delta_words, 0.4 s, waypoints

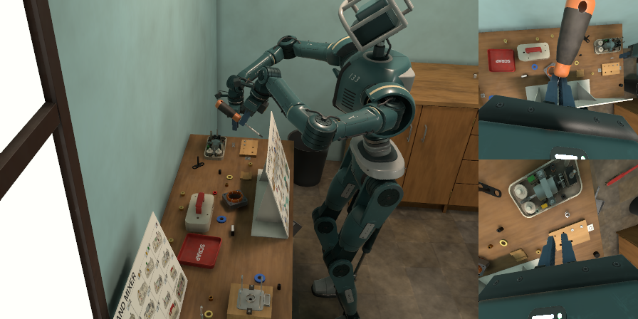R 4 1144 1927, 1 100 2, 25 -2 97, 13. L 32 900 1553, -38 91 16, 40 0 92, 5. Base. Camera 1275, 1 56 83, 100 -2 0

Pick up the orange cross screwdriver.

R right 1 up 42 near 2 tipnear 7 cw 2 tipright 2 open 28 L right 6 down 12 away 99 tipaway 4 cw 25 tipleft 4 close 5 B500500500
